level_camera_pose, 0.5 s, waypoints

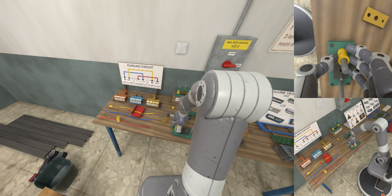R 244 674 472, 1 100 10, 24 -10 97, 23, tips 0 -23 176, 30 15 177, 0 23 178, -30 16 177. Base. Camera 746, 0 63 78, 100 0 0
R561669368501600510524490597023t500500500i500500500m500500500r500500500 B500500500

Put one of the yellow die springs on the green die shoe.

R561669368501600510524490597138t500436503i500605484m500563501r500604484
